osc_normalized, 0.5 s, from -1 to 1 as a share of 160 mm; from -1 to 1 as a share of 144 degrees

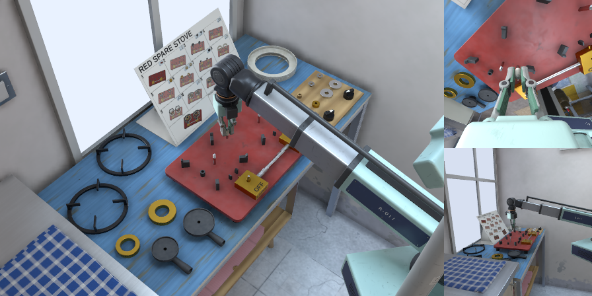R 575 469 159, 0 0 -100, 17 -98 0, 11. Base. Camera -433 630 1241, 65 -9 -75, -14 -99 0

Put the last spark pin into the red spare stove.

[-0.349, 0.417, -0.130, 0.000, 0.000, 0.000, 1.00, 0.000, 0.000, 0.000]
